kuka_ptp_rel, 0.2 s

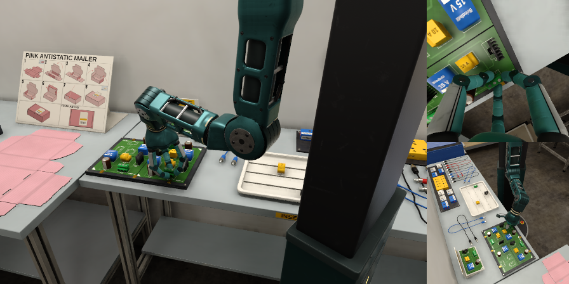R joints -11 -4 103 -29 -77 -141, 373 -6 38, -16 -9 -98, -86 51 9, 17, tips 0 -17 152, 13 8 152, -15 9 152. Torso joints 836. Base. Camera -211 431 534, 60 -64 -49, -73 -68 -1

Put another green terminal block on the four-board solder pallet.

GRIP(1.8)
SET_index({index_x 0.8, index_y 1.2, index_z 0.5})
